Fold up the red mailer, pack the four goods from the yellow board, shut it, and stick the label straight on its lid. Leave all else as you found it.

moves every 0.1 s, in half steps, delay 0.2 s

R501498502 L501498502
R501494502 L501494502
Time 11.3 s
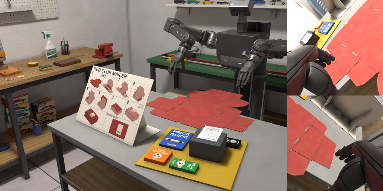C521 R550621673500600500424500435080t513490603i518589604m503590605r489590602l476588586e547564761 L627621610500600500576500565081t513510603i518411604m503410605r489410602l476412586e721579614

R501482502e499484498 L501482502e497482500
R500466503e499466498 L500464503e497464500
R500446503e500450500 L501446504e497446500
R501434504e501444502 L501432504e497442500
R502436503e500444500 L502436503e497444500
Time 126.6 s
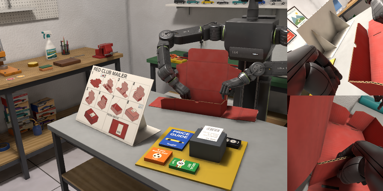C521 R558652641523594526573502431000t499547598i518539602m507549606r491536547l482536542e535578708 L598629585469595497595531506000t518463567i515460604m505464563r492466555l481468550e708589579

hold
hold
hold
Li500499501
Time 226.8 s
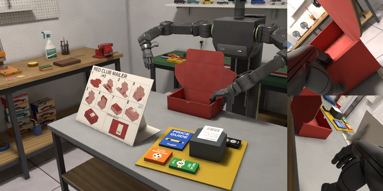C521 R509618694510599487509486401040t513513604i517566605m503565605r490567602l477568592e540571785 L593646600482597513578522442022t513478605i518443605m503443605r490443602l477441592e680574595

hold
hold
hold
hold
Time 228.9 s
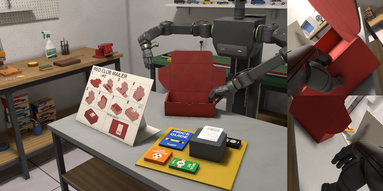C521 R509618695510599487509486401040t513513604i517566605m503565605r490567602l477568592e540571785 L589646609472596507592529475005t514468604i519450605m504451605r490452602l477450592e685570595

L466498555499446501500t500478490i498513495e421480509
L462500557497446500500e420506511
L459500557499446499500e424532512
L454500556500446500500e423552513
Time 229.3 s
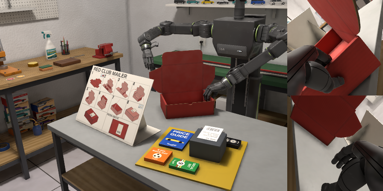C521 R509618695510599487509486401040t513513604i517566605m503565605r490567602l477568592e540571785 L584645617470595501595530500005t514468604i518450605m504451605r490452602l477450592e673562596

L450498555500446500500e415556522
L444500552500446500500
L440500551500448500500t500479491m500505498l500501500
L437498548499450501500
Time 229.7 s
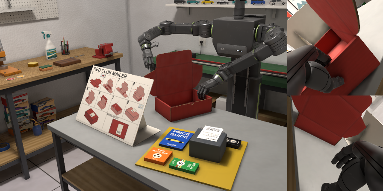C521 R509618695510599487509486401040t513513604i517566605m503565605r490567602l477568592e540570785 L576645627473596490590529533005t514468604i517450605m504451605r490452602l477450592e660568598

L438496544499452501500t500480491e397534560
L440498540499454501500i500513495l501501500e405528562
L441498535499458501500e401500572
L445498531499462501500i500512495l501502500e404476578
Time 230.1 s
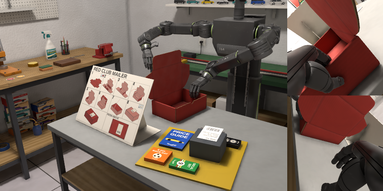C521 R509618695510599487509486401040t513513604i517566605m503565605r490567602l477568592e540571785 L565646634477596482577529558005t514468604i517450605m504451605r490452602l477451592e643575606

L449496526499466501500e406454585
Re497502497 L454496520500470503500e423460579
L461496516500474503500e441472568
L475496510e465486544
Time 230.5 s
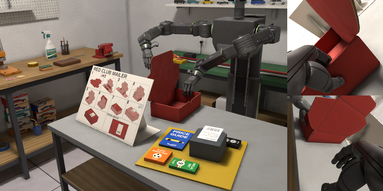C521 R509618695510599487509486401040t513513604i517566605m503565605r490567602l477568592e540571785 L556646639482596478562529573005t514468604i518450605m504451605r490452602l477451592e627573619

L490496505499492501500
hold
hold
hold
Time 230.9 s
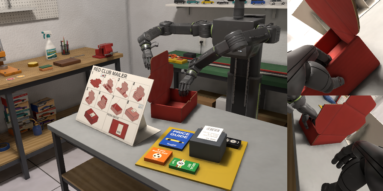C521 R509618695510599487509486401040t513513604i517566605m503565605r490567602l477568592e540571785 L552646641483596476555529578005t514468604i518450605m504451605r490452602l477451592e620569627

hold
Lt499490496i499506498m500502499r500502499
Lt499500500i500501500m500501500r500499500l500499500
L503498500t500501500i500499500m500499500
Lt500501500i500498500m500498500r500498500l500498500
Lt500501500i500498500m500497500r500497500l500497500
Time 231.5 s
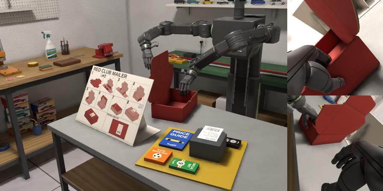C521 R509618695510599487509486401040t513513604i517566605m503565605r490567602l477568592e540571785 L552645641483596476555529578006t514469604i517450605m504451605r490452602l477451592e620569627

Lt500502500i500497500m500497500r500497500l500496500
Lt499509500i500493500m500494500r500492500l500493500
Lt499508500i500495500r500493500l500493500
Li500498500m500496500l500494500
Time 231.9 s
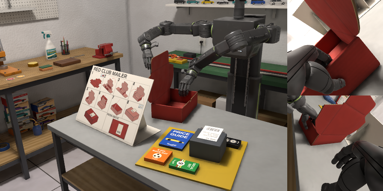C521 R509618695510599487509486401040t513513604i517566605m503565605r490567602l477568592e540571785 L552645641483596476555530578013t514472605i518446605m504447605r490448602l477447592e620569627

hold
hold
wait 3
L503480500499500501500e496478507
Re497500497 L506446500493500505500e495440514
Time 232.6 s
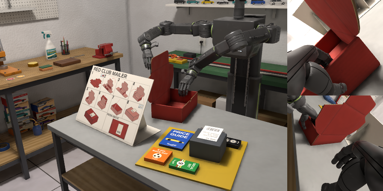C521 R509618695510599487509486401040t513513604i517566605m503565605r490567602l477568592e540571785 L552645641483595476555530578024t513479605i518443605m504443605r490442602l477440592e620569627

L520414493493502505500e507410504
L543398482497506500500e536404473
L571402467504512493500e568400446
L595408452511518488500e601402425
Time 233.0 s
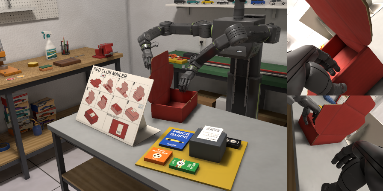C521 R509618695510599487509486401040t513513604i517566605m503565605r490567602l477568592e540571785 L553636640481594473555533577024t513479605i518443605m504443605r490442602l477440592e619561628

L613418441515522484500e627406421
L625428438516524482500e649418420
L632442436513524482500e665442423
L637456436513526482500e681466429
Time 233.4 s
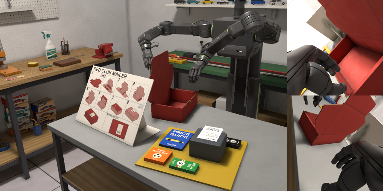C521 R509618695510599487509486401040t513513604i517566605m503565605r490567602l477568592e540571785 L566623634484596479563527573024t513479605i518443605m504443605r490442602l477440592e634544618

L640466433512526484500e697488439
L641472434512528484500e715526445
L643476433512528484500e732564457
L643476433511528485500e734592481
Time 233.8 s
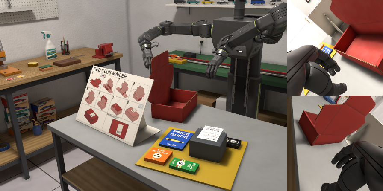C521 R509618695510599487509486401040t513513604i517566605m503565605r490567602l477568592e540571785 L591614622491599489576514563024t513479605i518443605m504443605r490442602l477440592e663536605

L643478430511528485500e724594512
L643478430511528485500e703592542
L641478431511528485500e675594560
L641478431511528485500
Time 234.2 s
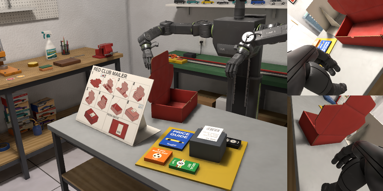C521 R510618695510599487509486401040t513513604i517566605m503565605r490567602l477568592e540571785 L611610612497600495585505552024t513479605i518443605m504443605r490442602l477440592e702548600

L618482445511524488500
L575490465
hold
L510498495
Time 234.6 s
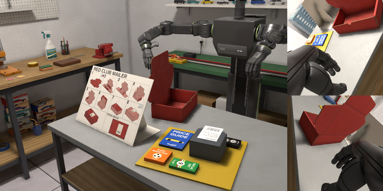C521 R510618695510599487509486401040t513513604i517566605m503565605r490567602l477568592e540570785 L636607600505600502593495537024t513479605i518443605m504443605r490442602l477440592e729564611

hold
hold
hold
hold
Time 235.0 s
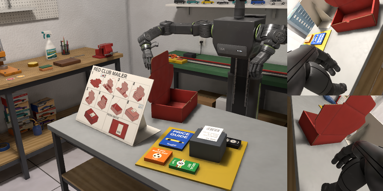C521 R509618695510599487509486401040t513513604i517566605m503565605r490567602l477568592e540571785 L638606599506600503593493535024t513479605i518443605m504443605r490442602l477440592e732566613

E509500
L501500501 E533498
E566496
E594494
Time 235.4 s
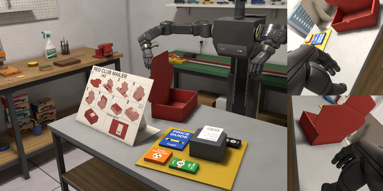C521 R510618695510599487509486401040t513513604i517566605m503565605r490567602l477568592e540570785 L638606599506600503593493535024t513479605i518443605m504443605r490442602l477440592e732566613

E607493
E597494
E568496
hold
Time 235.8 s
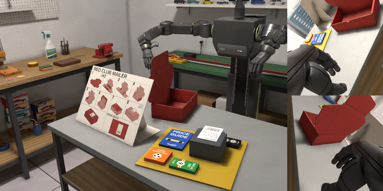C521 R510618695510599487509486401040t513513604i517566605m503565605r490567602l477568592e540570785 L638606599506600503593493535024t513479605i518443605m504443605r490442602l477440592e732566613

hold
hold
hold
hold
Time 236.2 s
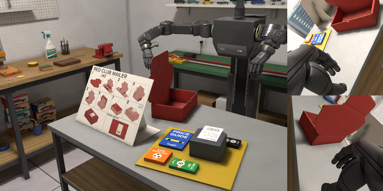C521 R510618695510599487509486401040t513513604i517566605m503565605r490567602l477568592e540570785 L638606599506600503593493535024t513479605i518443605m504443605r490442602l477440592e732566613

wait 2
B501502496
B503506487
B505511475
B508515463
B511520453
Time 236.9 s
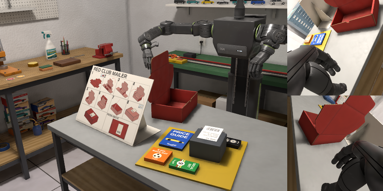C521 R509618696510599487508486401040t513513604i517566605m503565605r490567602l477568592e541571786 L637606599506600502594493534024t513479605i518443605m504443605r490442602l477440592e731566611

B513524443
B515527435
B517530427
B518532422
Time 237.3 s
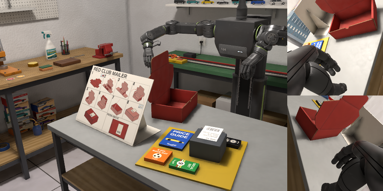C521 R510618704508599486497486401040t513513604i517566605m503565605r490567602l477568592e553571791 L626606594507600502597493524024t513479605i518443605m504443605r490442602l477440592e719566594

B519534418
B520535417
B520535416
B520534418
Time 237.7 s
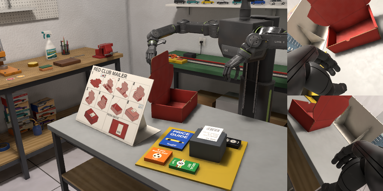C521 R515618724505599485474486404040t513513604i517566605m503565605r490567602l477568592e575571797 L602606589507600500600493500024t513479605i518443605m504443605r490442602l477440592e695566569

B519532421
B518531426
B516528432
B514525439
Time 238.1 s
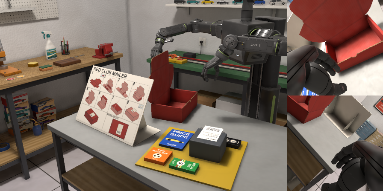C521 R524618740501599484452486413040t513513604i517566605m503565605r490567602l477568592e600571798 L577606589507600499597493477024t513479605i518443605m504443605r490442602l477440592e663566548

B511521449
B509517459
B506513470
B504508482
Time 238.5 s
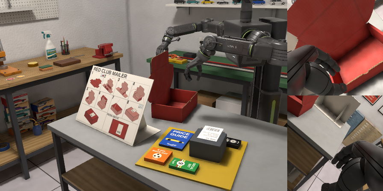C521 R532618751498599484439486422040t513513604i517566605m503565605r490567602l477568592e618570795 L560606593506600498592493462024t513479605i518443605m504443605r490442602l477440592e636566538

hold
hold
hold
R502500501
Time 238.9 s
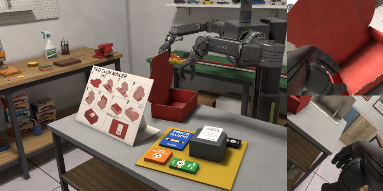C521 R537618755497599484433486427040t513513604i517566605m503565605r490567602l477568592e624570794 L553606595506600497589493455024t513479605i518443605m504443605r490442602l477440592e626566536

hold
hold
hold
hold
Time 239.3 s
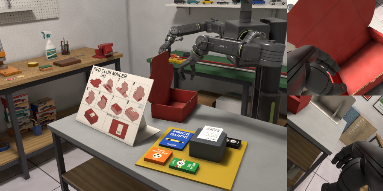C521 R537618755497599484433486427040t513513604i517566605m503565605r490567602l477568592e624571794 L553606596506600497589493455024t513479605i518443605m504443605r490442602l477440592e627566536

hold
R503504499 L503504499
R503518499e498518499 L503518499e498518499
R503538499e498536499 L503538499e498536499
R500554500e498552499 L502556501e498550499
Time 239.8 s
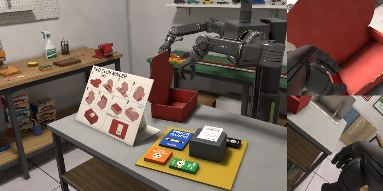C521 R537618755497599484433486427040t513513604i517566605m503565605r490567602l477568592e624571794 L553606595506600497589493455024t513479605i518443605m504443605r490442602l477440592e627566536

R500560500e498554499 L500560500e498554499
R500556500e498552499 L502556501e500552500
R503550499e498550499 L503550499e500550500
R503546499e500550500 L503546499e500548500
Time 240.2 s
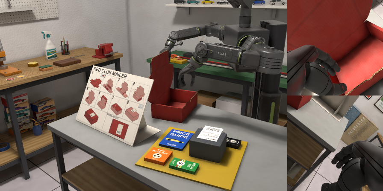C521 R537628755497599484433486427040t513513604i517566605m503565605r490567602l477568592e624577793 L553616596506600497589493455024t513479605i518443605m504443605r490442602l477440592e627573536

R503546499e500550500 L503548499e500548500
R503540499e500550500 L503542499e497548501
R503528499e500540500 L502528501e497540501
hold
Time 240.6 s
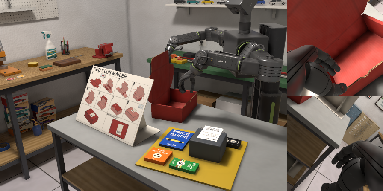C521 R537636755497599484433486427040t513513604i517566605m503565605r490567602l477568592e624586794 L553624595506600497589493455024t513479605i518443605m504443605r490442602l477440592e627581536

hold
hold
hold
R489492486499502497500t500496500i500504500m500505500r500503500l500504500 L505522498501500503500t500497500i500502500m500503500r500503500l500503499
